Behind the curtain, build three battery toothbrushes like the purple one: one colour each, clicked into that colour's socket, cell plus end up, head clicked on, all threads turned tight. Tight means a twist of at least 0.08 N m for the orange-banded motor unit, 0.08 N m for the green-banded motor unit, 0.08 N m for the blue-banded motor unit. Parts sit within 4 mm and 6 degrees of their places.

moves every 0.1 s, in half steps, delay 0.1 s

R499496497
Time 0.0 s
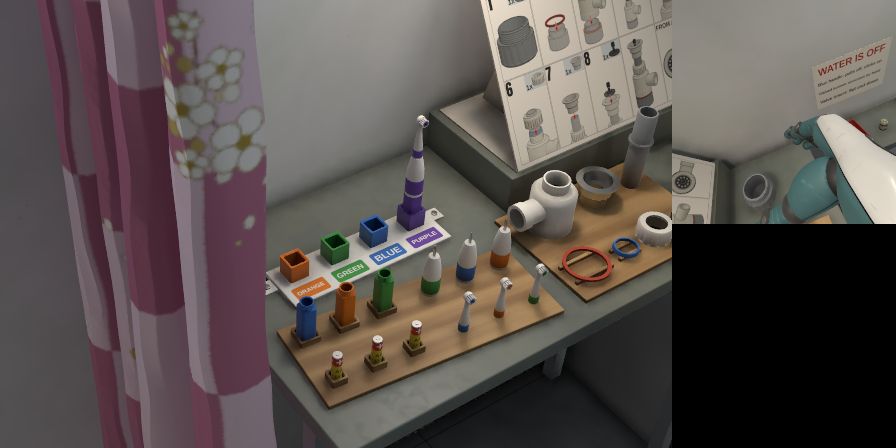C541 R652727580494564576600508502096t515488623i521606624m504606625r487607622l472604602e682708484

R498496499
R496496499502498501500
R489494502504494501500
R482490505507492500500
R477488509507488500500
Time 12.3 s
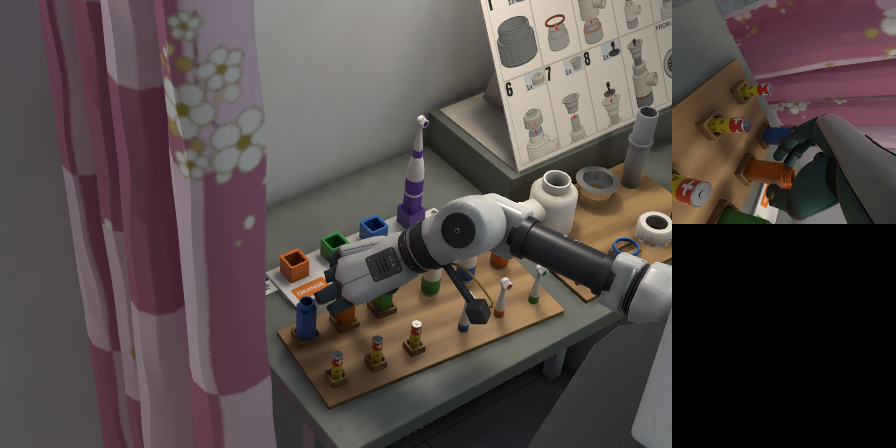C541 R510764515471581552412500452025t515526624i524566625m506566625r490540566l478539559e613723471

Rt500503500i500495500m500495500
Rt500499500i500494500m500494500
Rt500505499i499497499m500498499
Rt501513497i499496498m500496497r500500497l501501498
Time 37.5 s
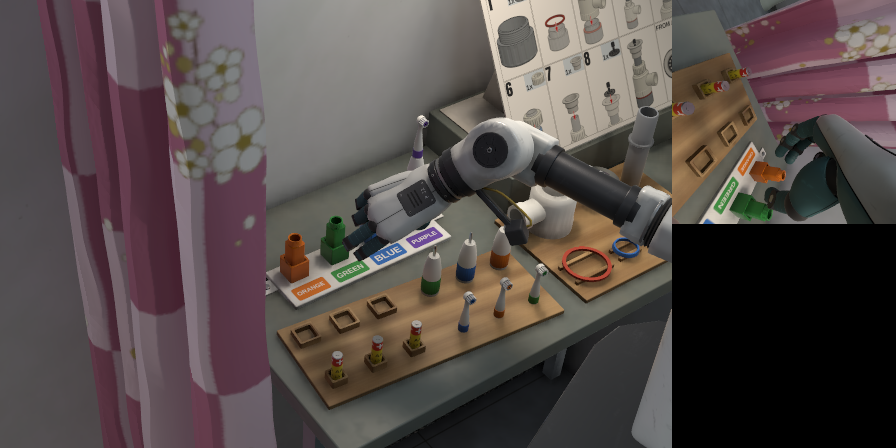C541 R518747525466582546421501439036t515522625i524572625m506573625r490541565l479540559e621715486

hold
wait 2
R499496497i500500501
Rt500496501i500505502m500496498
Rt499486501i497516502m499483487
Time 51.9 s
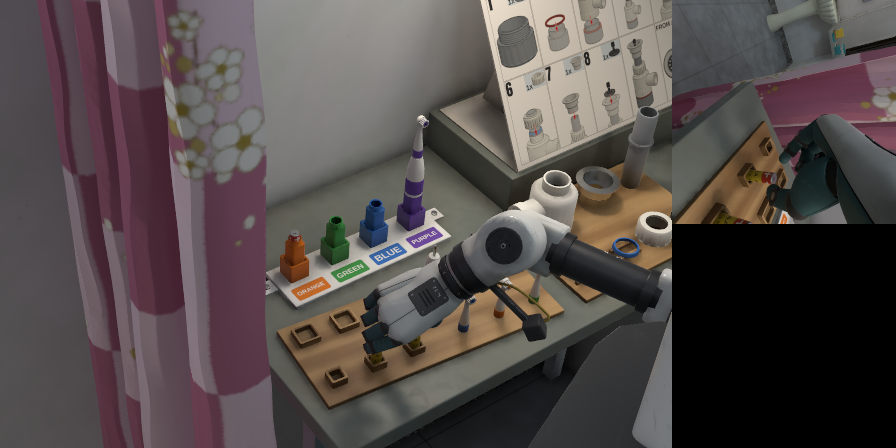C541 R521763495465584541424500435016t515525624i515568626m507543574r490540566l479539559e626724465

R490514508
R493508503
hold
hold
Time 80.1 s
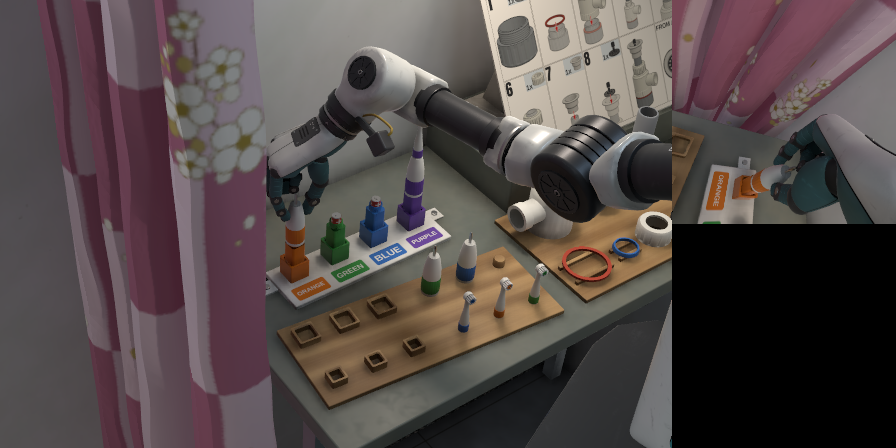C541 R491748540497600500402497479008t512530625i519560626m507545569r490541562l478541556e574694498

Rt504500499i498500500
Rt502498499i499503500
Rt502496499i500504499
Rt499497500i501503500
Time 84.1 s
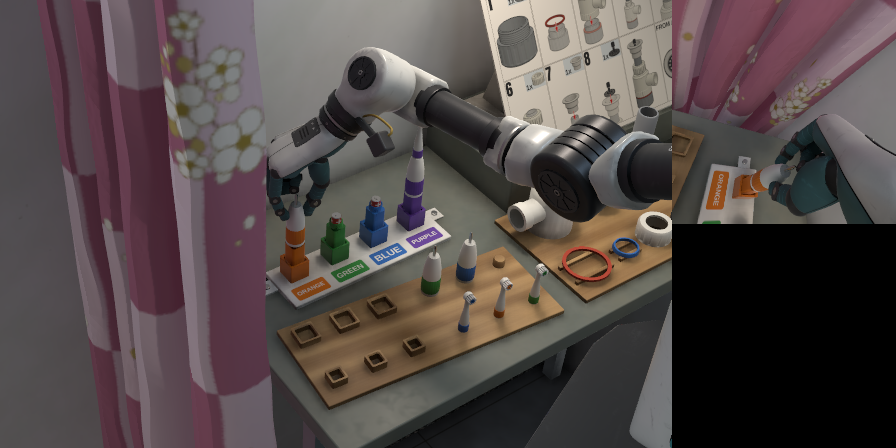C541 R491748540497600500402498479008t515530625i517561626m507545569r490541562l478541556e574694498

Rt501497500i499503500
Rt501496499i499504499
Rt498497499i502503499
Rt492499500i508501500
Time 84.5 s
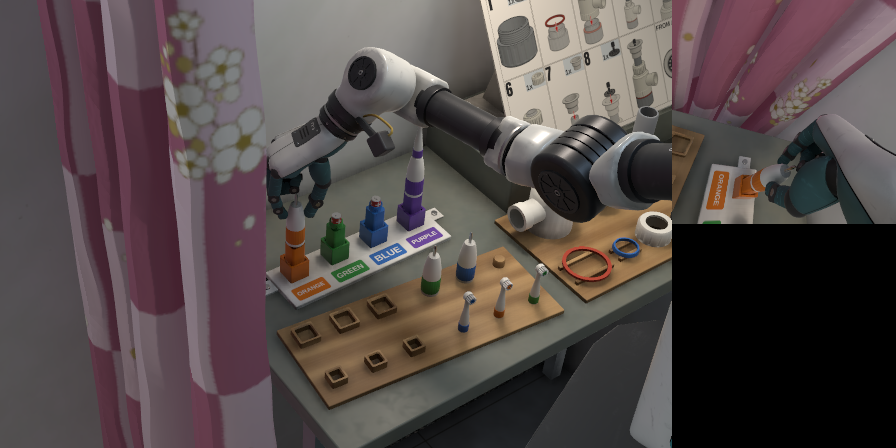C541 R491748540497600500402498479012t517527624i515564626m507545569r490541562l478541556e574694498

Rt486503500i513497500
Rt486506500i512494500
Rt493508500i506493500
Rt502510499i499491498
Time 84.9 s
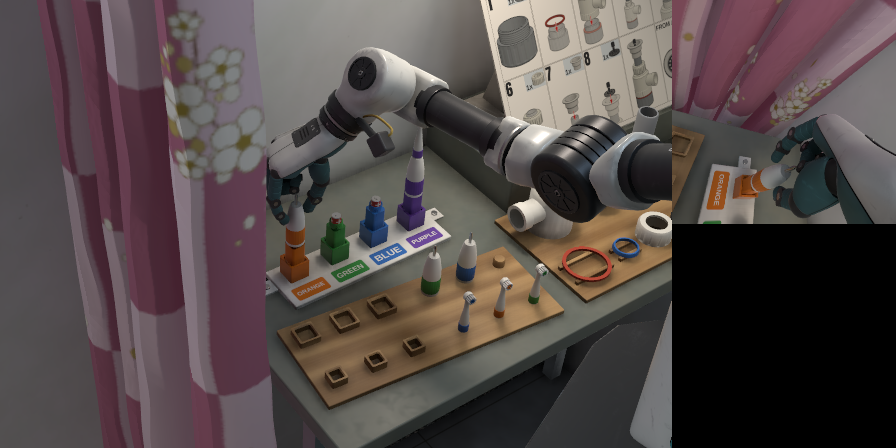C541 R491748540498600500402498479010t504528624i528562625m507545569r490541562l478541556e574694498

Rt508513499i494488497
Rt509512498i494488496
Rt510508499i495491497
Rt511508499
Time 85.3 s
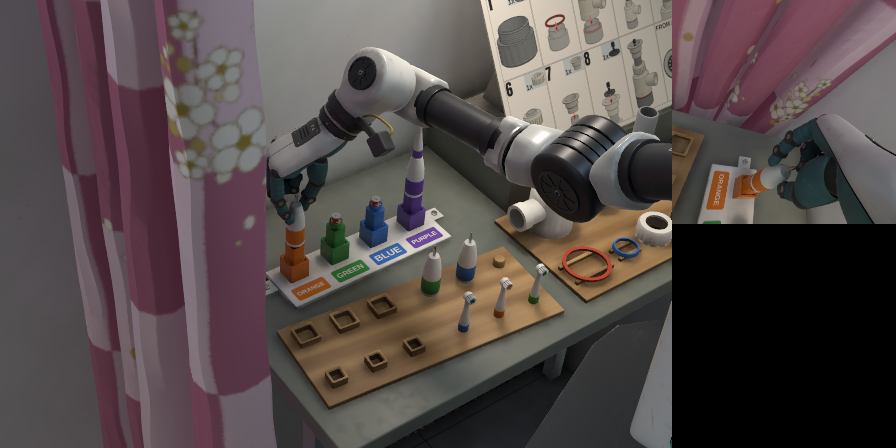C541 R491748540497600500402497479001t504535624i527556625m507545569r490541562l478541556e574694498

Rt511508498i494491496
Rt512509497i494491496
Rt512510497i494491496
Rt512511496i495490496
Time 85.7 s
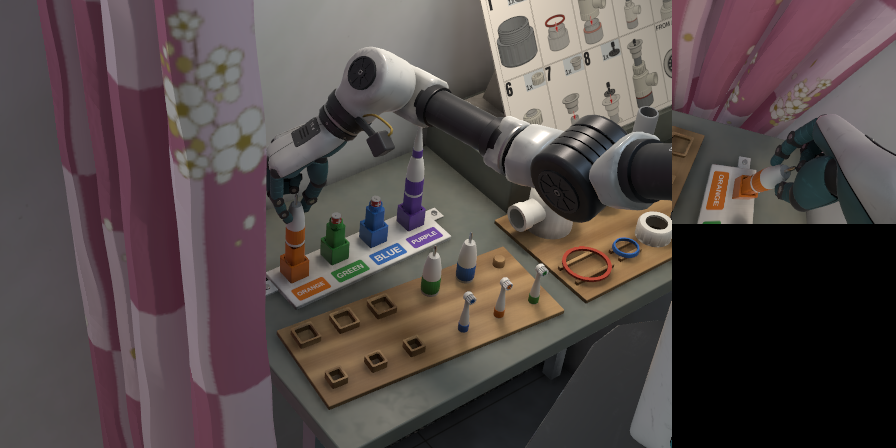C541 R491748540497600500402497479005t507532625i523558626m507545569r490541562l478541556e574694498

Rt511513496i496489496
hold
Rt507514496
Rt502498499i499502500
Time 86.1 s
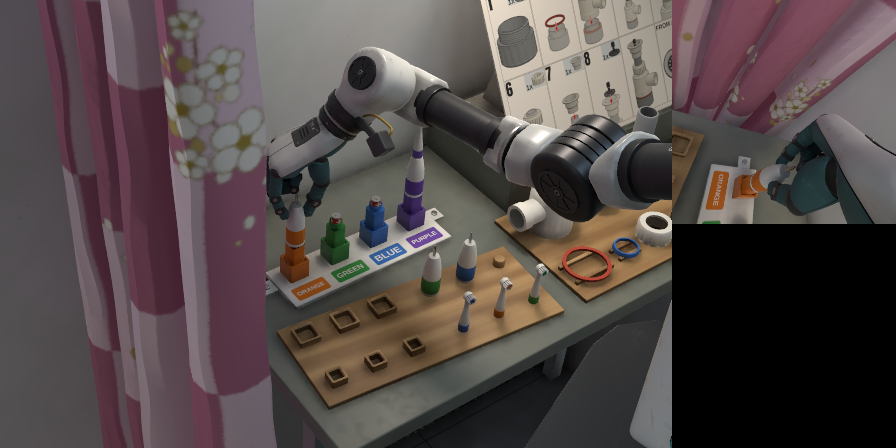C541 R491748541497600500402497479008t516529625i516561626m507545569r490541562l478541556e574693498

Rt502496499i499505500
Rt500496500
R501498496t494498500i505502500
Rt487502500i511498500
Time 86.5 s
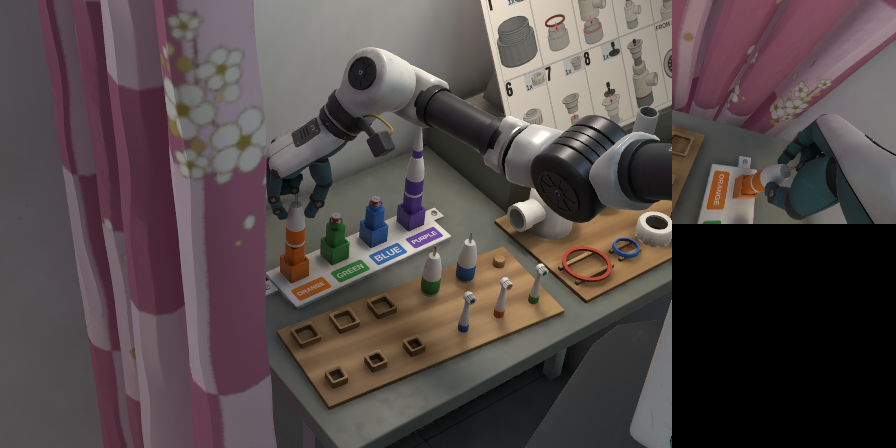C541 R491748540498600500402498479014t518526624i515564626m507545569r490541562l478541556e574694498

Rt485506500i513495500
Rt490507500i509494499
Rt499509500i502492499
Rt506511499i496489497
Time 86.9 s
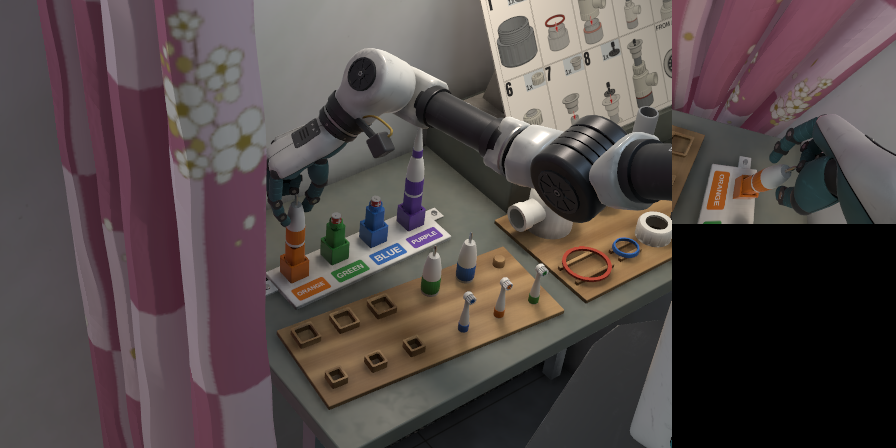C541 R491748540498600500402498479008t502530624i529561626m507545569r490541562l478541556e574694498

Rt510512498i494487496
Rt511508499i495491497
Ri495491497
Rt511508498i494491496
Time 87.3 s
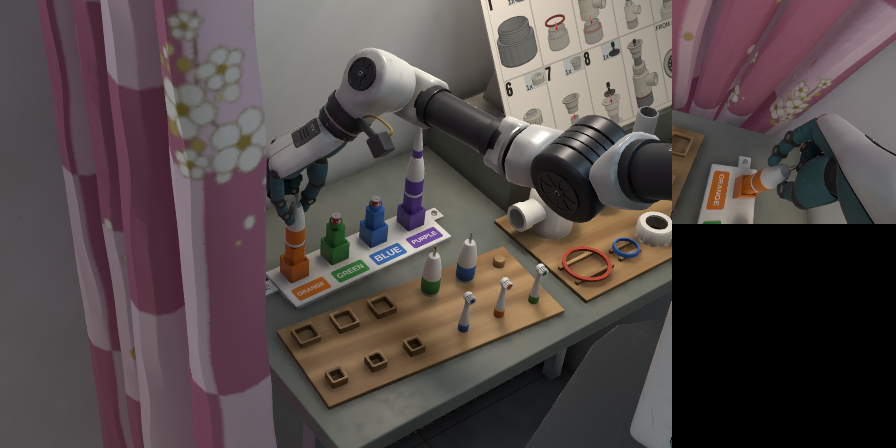C541 R491748540497600500402498479001t504534624i528556625m507545569r490541562l478541556e574694498

Rt511509497i494491496
Rt512510497i494491496
Rt512511496i495490495
Rt511513496i495489496
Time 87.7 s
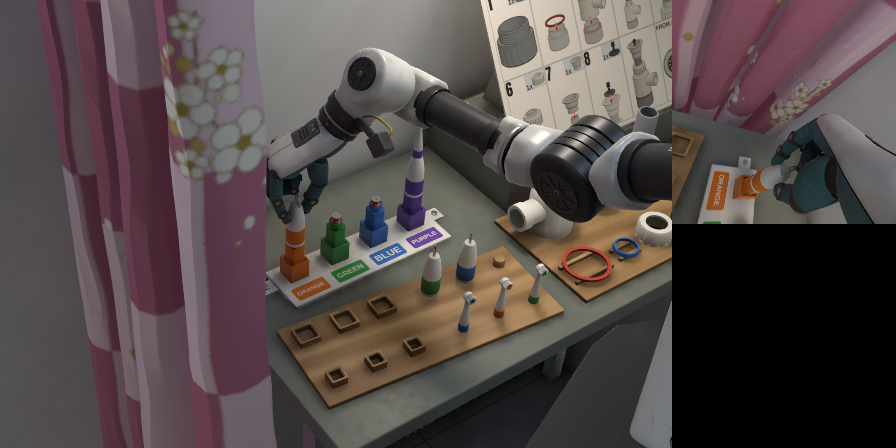C541 R491748540497600500402497479006t508531625i522559626m507545569r490541562l478541556e574694498

Rt510514496
hold
Rt502500499i499501500
Rt501497499i499504500
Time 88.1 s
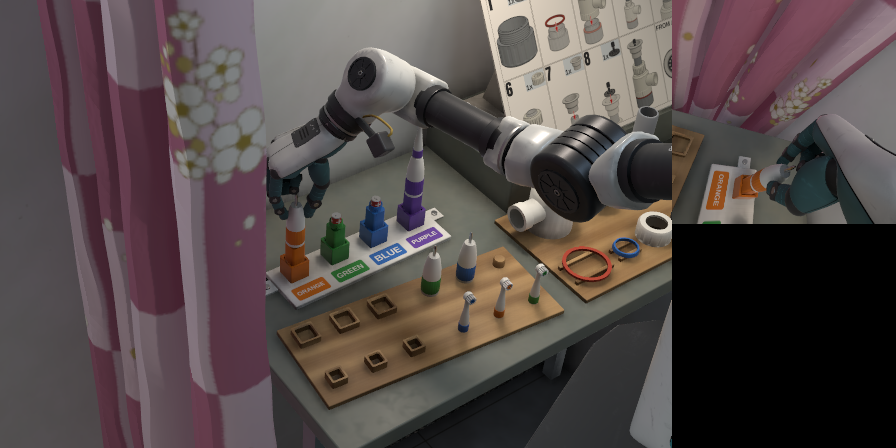C541 R491748540497600500402497479009t517529625i515561626m507545569r490541562l478541556e574694498

Rt501496500i500505500
Rt497498500i503503500
Rt490500500i509500500
Rt486504500i513496500
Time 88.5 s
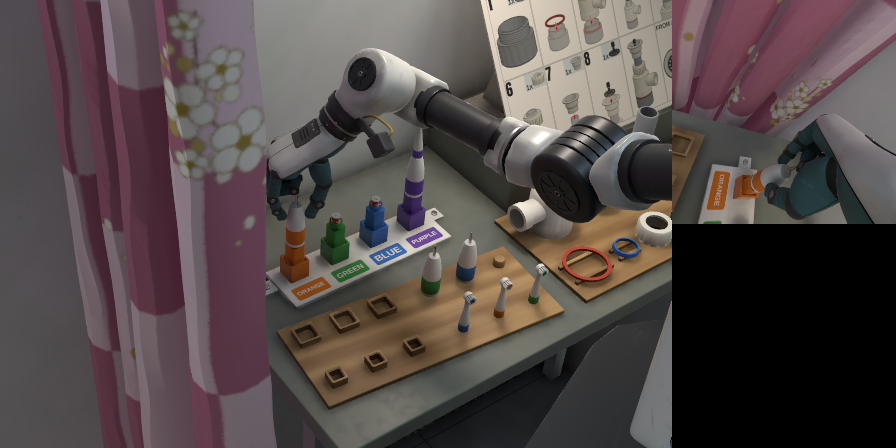C541 R491748540497600500402498479015t517525624i516565626m507545569r490541562l478541556e574694498

Rt487506500i512494500
Rt495508500i505492499
Rt503511499i497490498
Rt509513498i493487496
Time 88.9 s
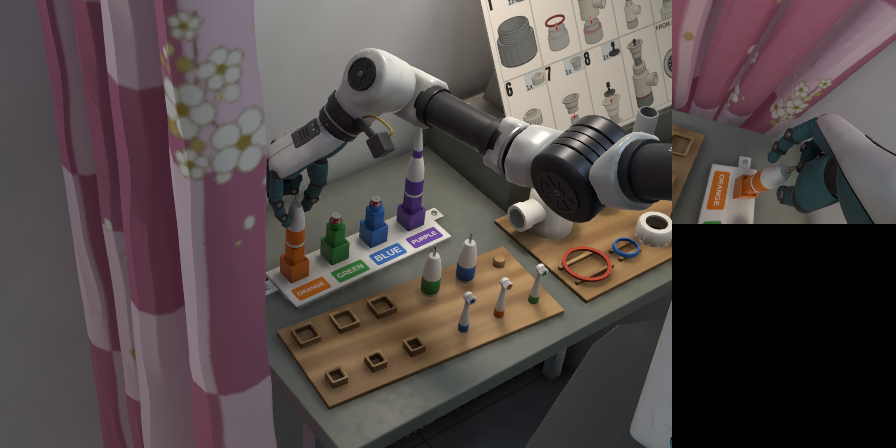C541 R491748540498600500402498479006t502531624i530559626m507545569r490541562l478541556e574694498

Rt511509499
Ri495491497
Rt511508498
Ri494491496
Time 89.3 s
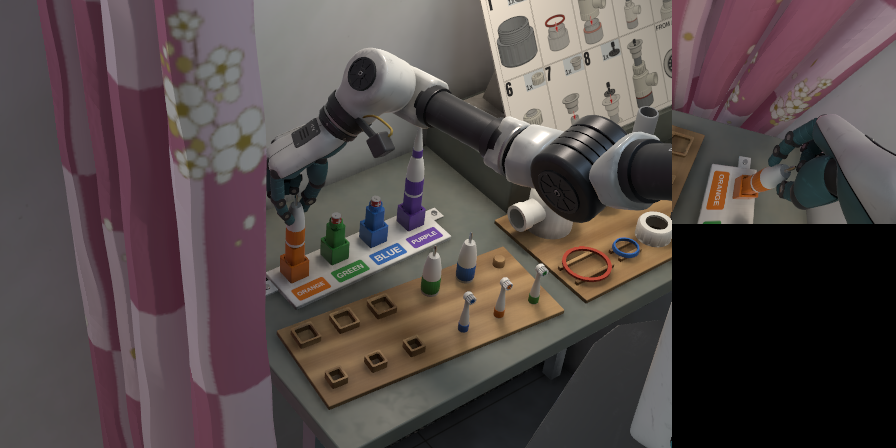C541 R491748540497600500402497479002t505534625i527556625m507545569r490541562l478541556e574694498

Rt511509497
Rt512510496i494490495
Rt512512496i495490495
Ri496489496
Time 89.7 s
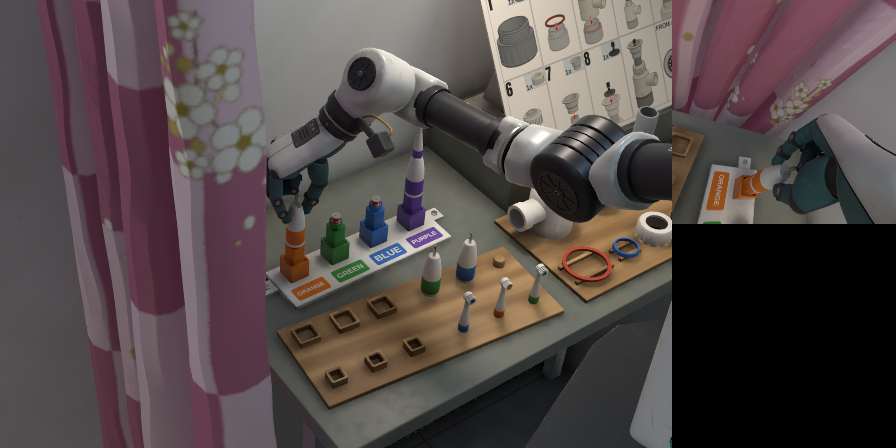C541 R491748540497600500402497479007t509530624i522559626m507545569r490541562l478541556e574694498

Rt509514496
Rt504501499i498500500
Rt502498500i499503500
Rt502496500i499504500
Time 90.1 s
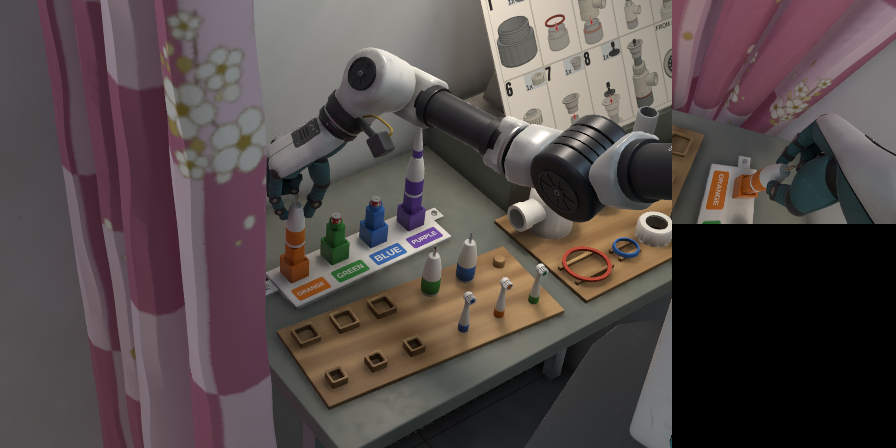C541 R491748541497600500402497479009t517529624i516561626m507545569r490541562l478541556e574694498

Rt499497500i501503500
Rt492499500i506501500
Rt487503500i512498500
Rt486506500i513495500
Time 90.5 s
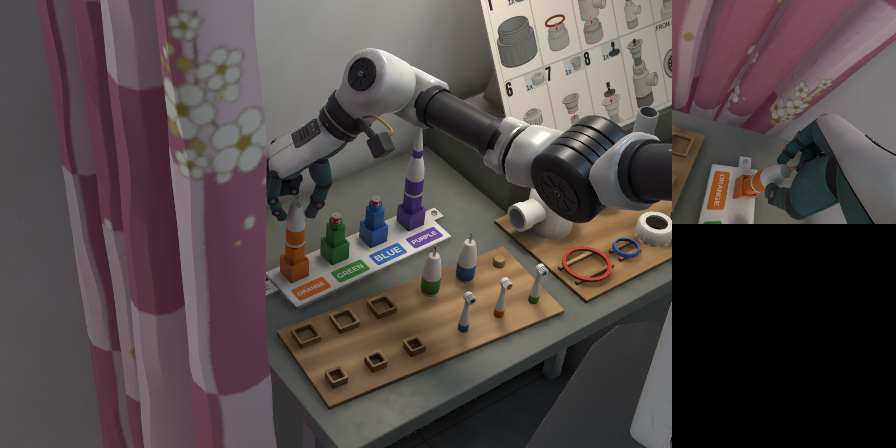C541 R491748540498600500402498479015t515525624i517565626m507545569r490541562l478541556e574694498

Rt492507499i508493499
Rt500509499i500491498
Rt507512499i494488497
Rt509512498i493488496
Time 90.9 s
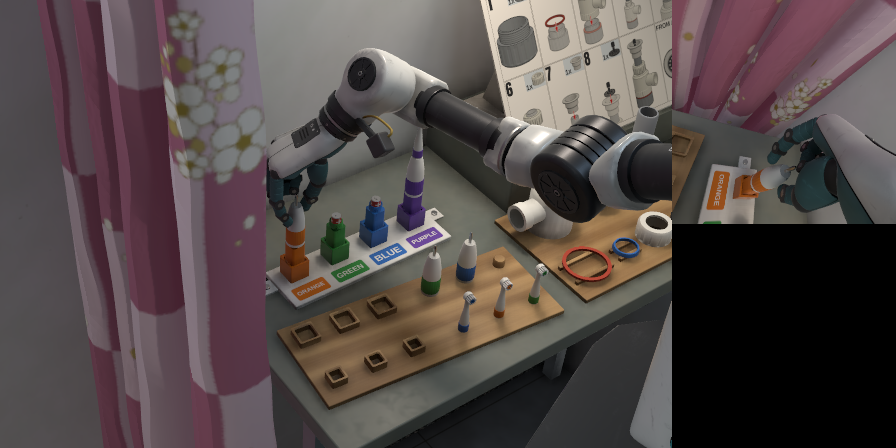C541 R491748540497600500402498479003t503533624i529557625m507545569r490541562l478541556e574694498

Rt510508499i495491497
Rt511508499i496492497
Rt511508498i495492496
Rt512509497
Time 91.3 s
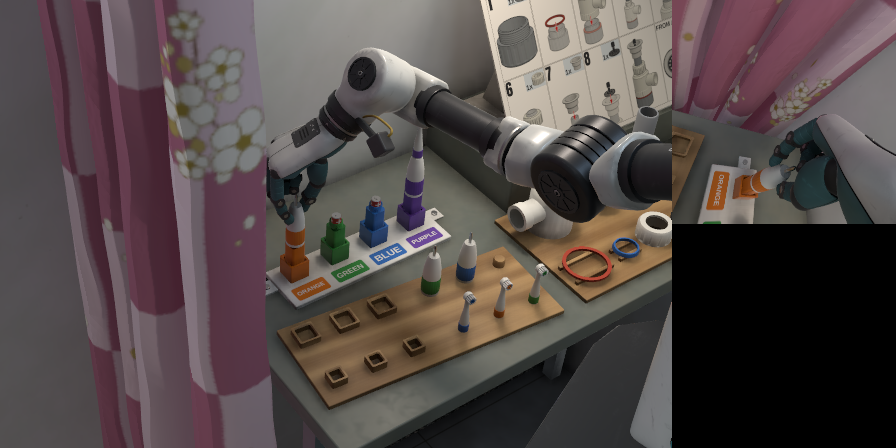C541 R491748540497600500402497479002t505534624i526556625m507545569r490541562l478541556e574694498

Ri495491496
Rt511511496i495490496
Rt510512496i495489496
Rt510513496
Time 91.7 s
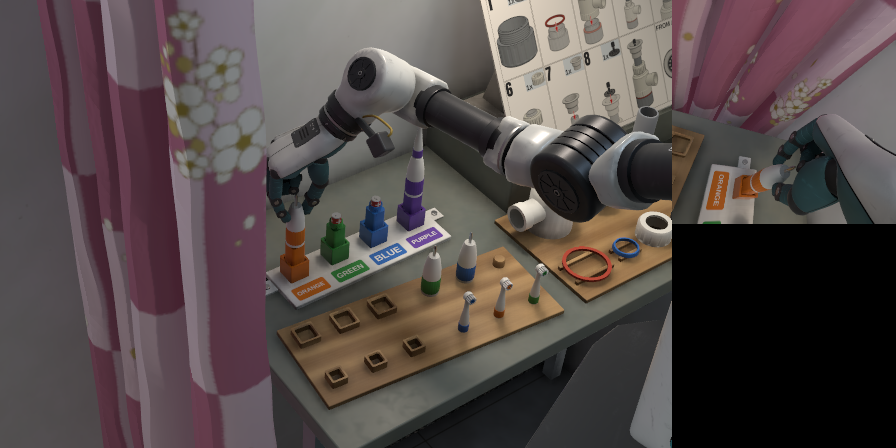C541 R491748540497600500402498479007t510530624i520560625m507545569r490541562l478541556e574694498

Rt508514496
Rt503499500i499502500
Rt502496499i499505500
Rt501496500
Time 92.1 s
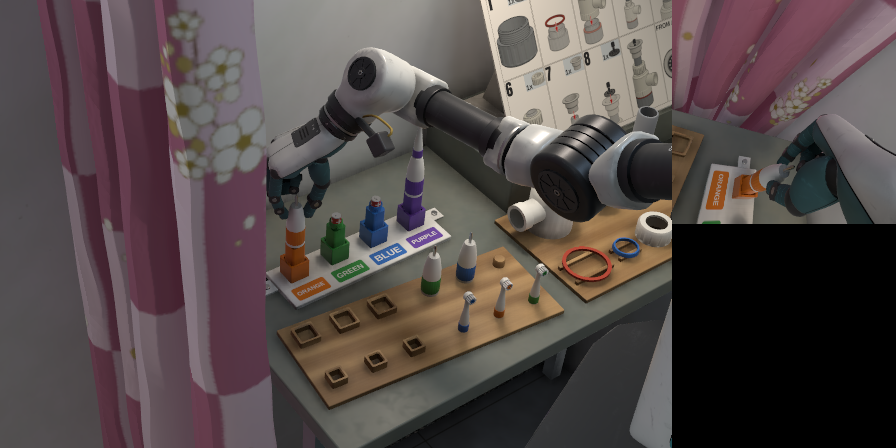C541 R491748541497600500402497479009t517529625i515561625m507545569r490541562l478541556e574694498

Rt495498500i504503500
Rt488501500i510499500
Rt485505500i513495500
Rt489507500i510493500
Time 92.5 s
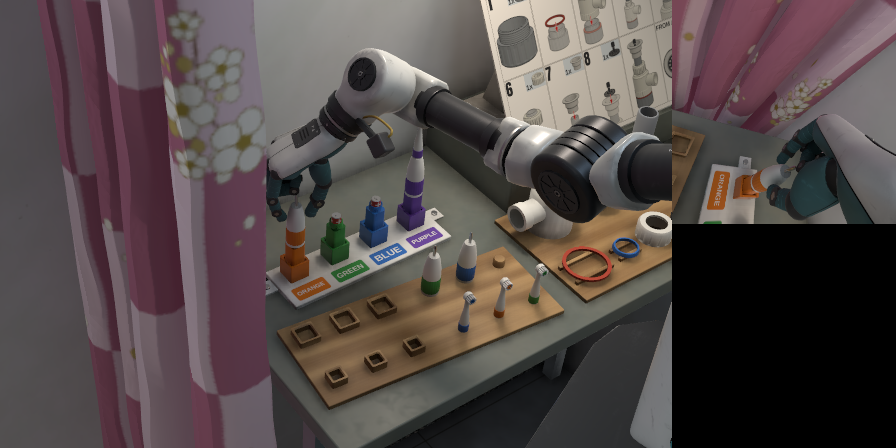C541 R491748540498600500402498479014t512526624i520565625m507545569r490541562l478541556e574694498

Rt497509500i504492499
Rt505511499i497490498
Rt510513498i494488496
Rt511508499
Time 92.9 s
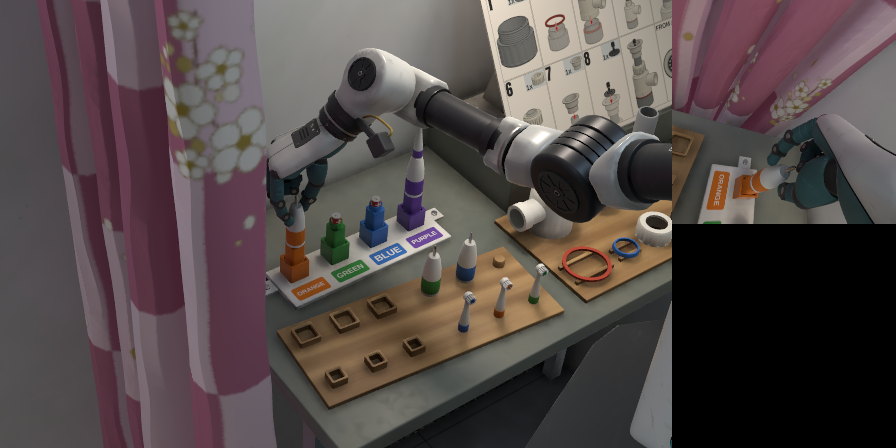C541 R491748540497600500402498479001t503534624i529556625m507545569r490541562l478541556e574694498

Ri495491497
Rt511507498
Rt511508497i494491496
Rt511509497i493491496
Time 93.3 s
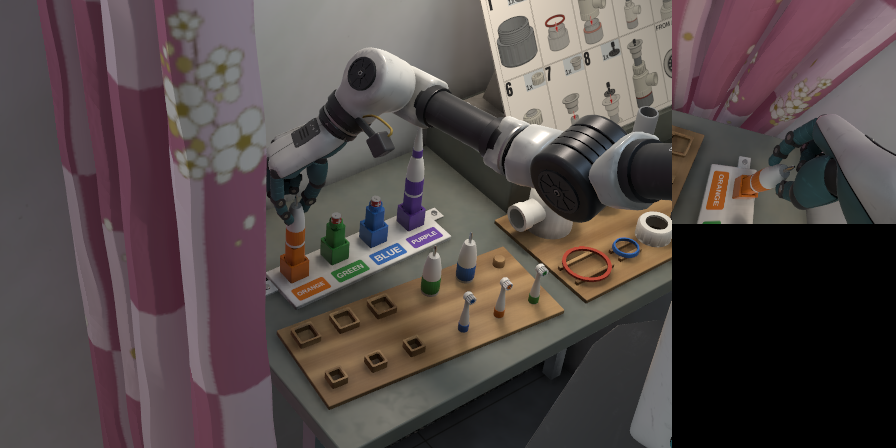C541 R491748540497600500402497479002t506533625i526557626m507545569r490541562l478541556e574694498

Rt512511496
Ri495490495
Rt510514496i497489496
hold
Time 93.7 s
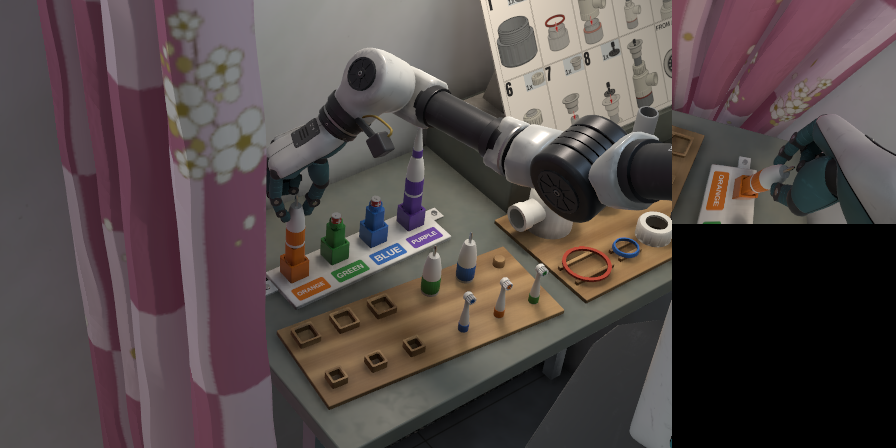C541 R491748540497600500402497479008t512530624i519560626m507545569r490541562l478541556e574694498

Rt504500500i498501500
Rt503497500i499504500
Rt502496500i499505500
R501498496t498497499i502503499
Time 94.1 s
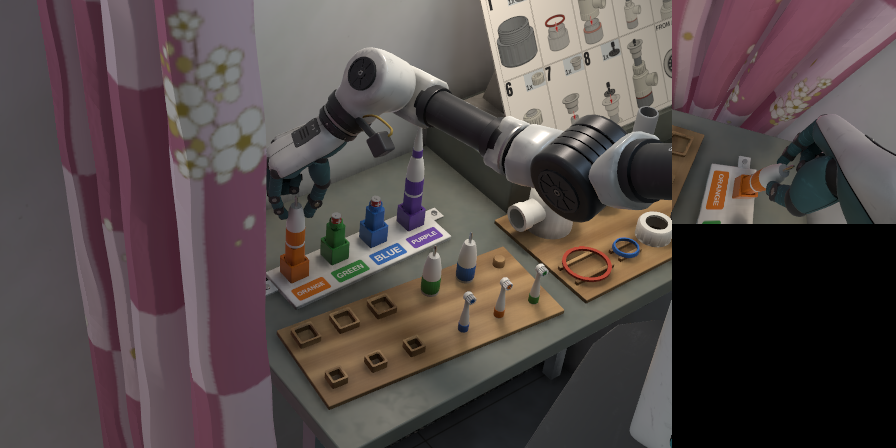C541 R491748540497600500402497479011t517528625i515563626m507545569r490541562l478541556e574694498

Rt491500500i508500500
Rt486504500i513497500
Rt486506500i512494500
Rt493507499i506493499
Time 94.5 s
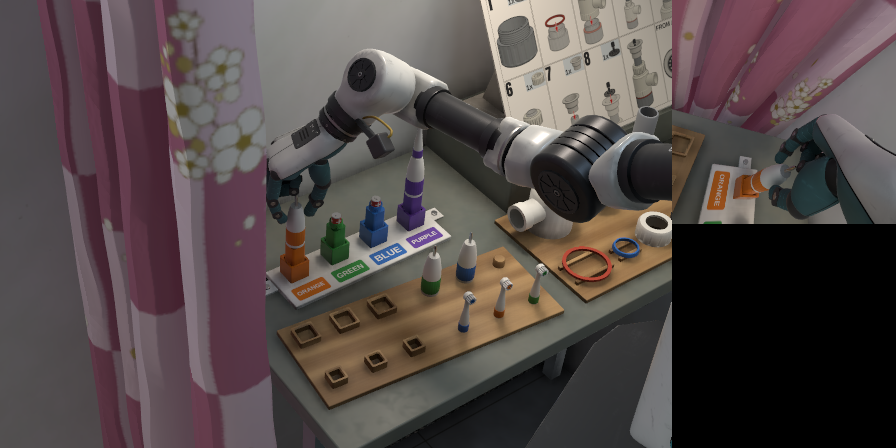C541 R491748540498600500402498479013t509526625i523564626m507545569r490541562l478541556e574694498

Rt502510499i499490498
Rt508512498i494488497
Rt509512498i493488496
Rt511508499i495491497
